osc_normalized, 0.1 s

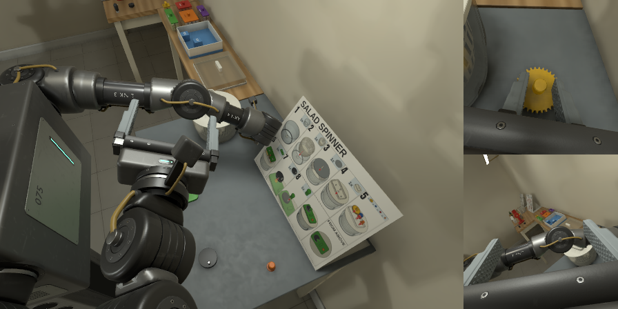R 387 -53 519, 27 96 -7, 91 -28 -31, 110. L 682 322 31, 17 71 -68, 97 -23 0, 32. Camera 395 -358 818, 16 56 -81, 96 -29 -2

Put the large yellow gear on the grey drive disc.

[0.000, 0.000, 0.000, 0.000, 0.000, 0.000, -1.00, 0.000, 0.000, 0.000, 0.000, 0.000, 0.000, 0.97]
